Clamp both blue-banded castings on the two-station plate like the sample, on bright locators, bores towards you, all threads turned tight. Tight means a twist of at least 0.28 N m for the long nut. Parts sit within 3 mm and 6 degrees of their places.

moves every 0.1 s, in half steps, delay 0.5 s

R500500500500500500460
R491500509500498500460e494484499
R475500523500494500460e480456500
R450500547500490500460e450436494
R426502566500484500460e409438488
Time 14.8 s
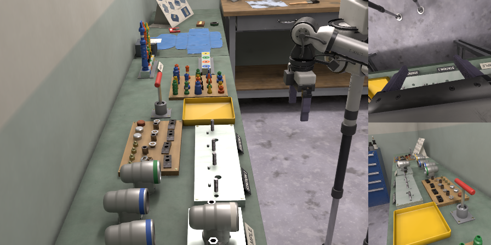C528 R580639520501600500505500400110e661608493

R410502581500482500469e381444487
R404502586502480500500
R404500588502478502500e361468501
R404498588502478502500e358478510
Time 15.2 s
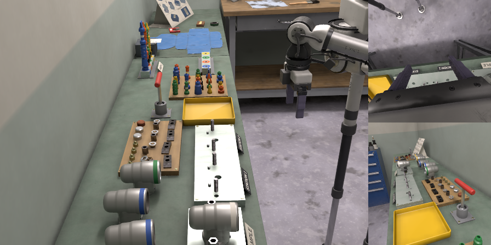C528 R573639527501600500510500401067e657600493

R404500588500480502500e362470525
R404500588500480500500
R402500588502478502500e368482546
R402500588502478502500e372498550
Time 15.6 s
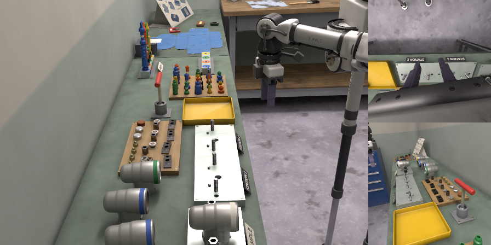C528 R556639542501600500523500403043e630590492

R402502588502480502500e377502559
R402500588500480502500e378522561
R402502588500478502500e384526569
R404504588502478500500
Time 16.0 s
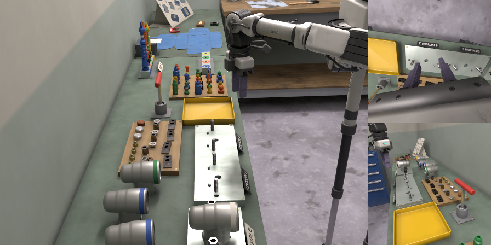C528 R533639562501600500539500408043e602585499

R402506588502480500500
R402508588502480502500
R402512588500480502500
R402516586500478500500
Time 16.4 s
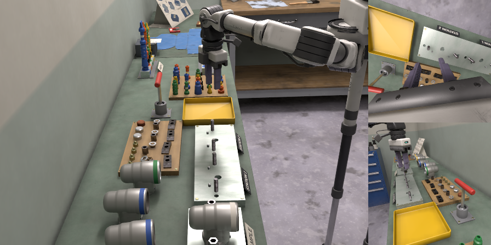C528 R514640581501600500553499415043e577587512

R406524584500480500500
R411536579502480502500
R431544559502486502500
R458548534500492502500
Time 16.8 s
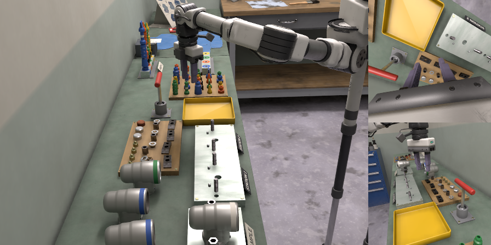C528 R496642597501600500563500422043e558589531

R481538512500496502500
hold
R498526500
hold
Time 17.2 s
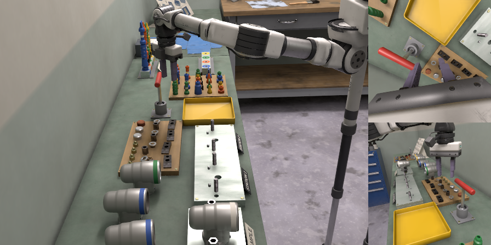C528 R479648613501600500573500431043e547594553

hold
hold
B500501500
B501502499
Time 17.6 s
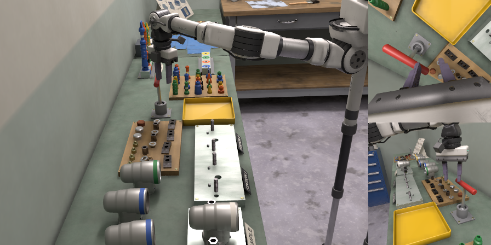C528 R477650614498600501574502433043e546596555

B502504499
B503505499
B503506499
B504507498
B504508498
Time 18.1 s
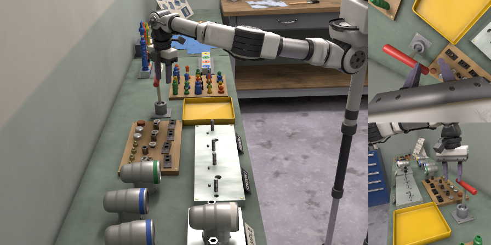C528 R477650614497600501574503433043e546596554

B505508498
B505509498
B505510498
B505510499
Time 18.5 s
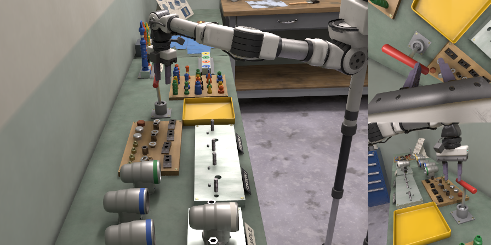C528 R476650613497600501574503433043e545596552

B505510499
B505509499
B505509498
B505508499
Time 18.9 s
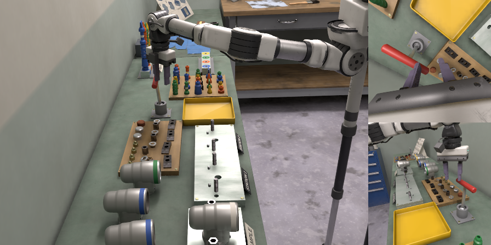C528 R475650612498600502572502431043e542596550

B504508499
B504507499
B503506498
B502504499
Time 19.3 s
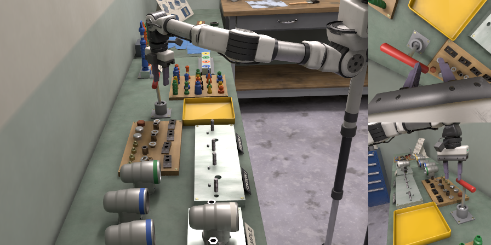C528 R474650610499600503571503429043e540596547

B501503499
hold
B502502500
B504507499
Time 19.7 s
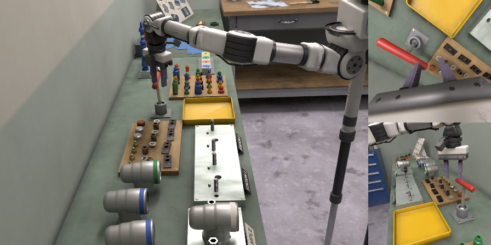C528 R472650608500600503571503429043e539597544

B508515497
B513523494
B517530493
B519536491
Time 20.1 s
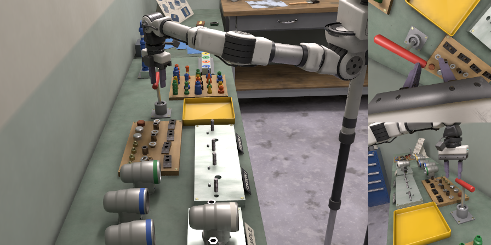C528 R472650607500600503571502429043e538597544

B521539490
B521540490
B521538491
B519534492
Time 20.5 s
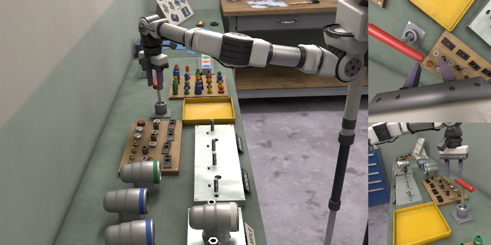C528 R467653600500600501571501430043e533597537

B516529493
B512523495
B508515497
hold
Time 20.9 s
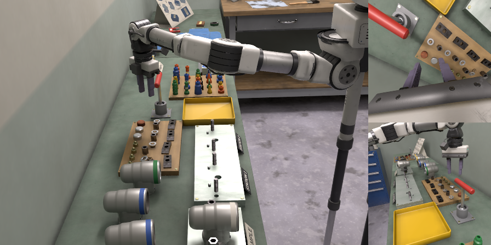C528 R459653588500600500570500428043e524597525

hold
hold
hold
hold
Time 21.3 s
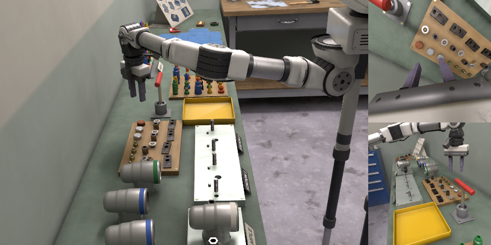C528 R454653582500600500568500427043e518597517

hold
hold
R500502500
R500518502
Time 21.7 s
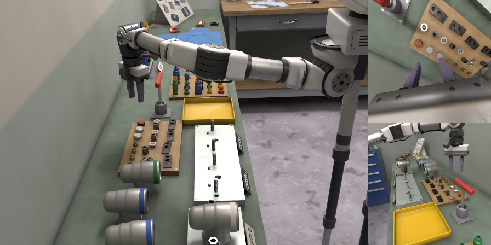C528 R454653582500600500568500427043e518597517

R502538502500500498500
R504562504498500498500
R503576506498500496500
R503570506
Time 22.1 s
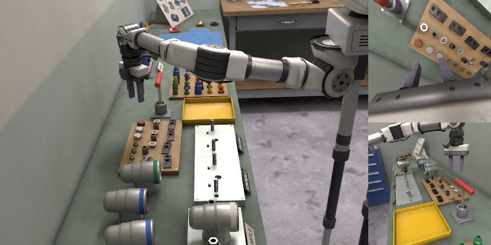C528 R454653581500600500568500427043e518597517

R502552500
R500526500
R500508500
hold
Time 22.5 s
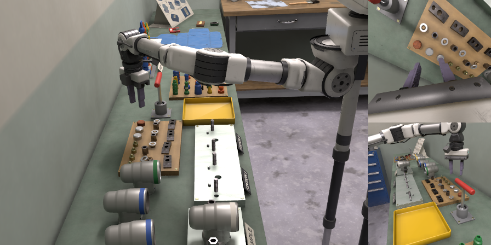C528 R454662582501600499568499427043e517603518

hold
hold
hold
hold
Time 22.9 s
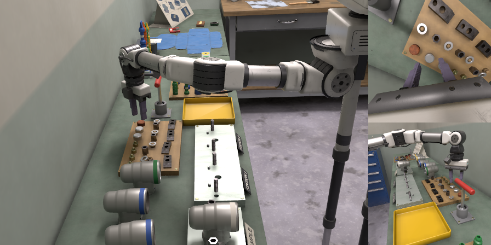C528 R455671582502600499568498427043e516606518

hold
hold
hold
hold
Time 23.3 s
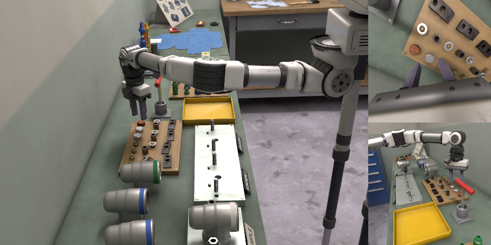C528 R455671582502600499568498427043e516606518

hold
hold
R496514496
R493528493500500502500
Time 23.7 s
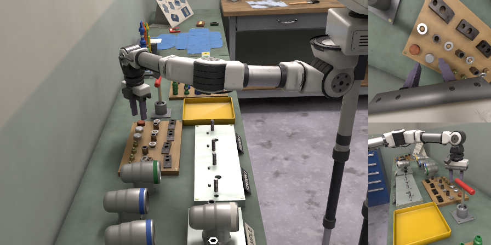C528 R455671582502600499568498427043e516606518

R493548493
R496558498
R500552500
R500538500
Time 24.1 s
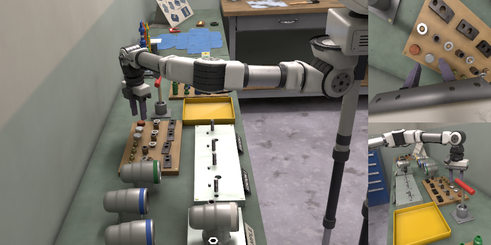C528 R455671582502600499568498427043e516606518

R500520498
hold
hold
R500500502500500500460
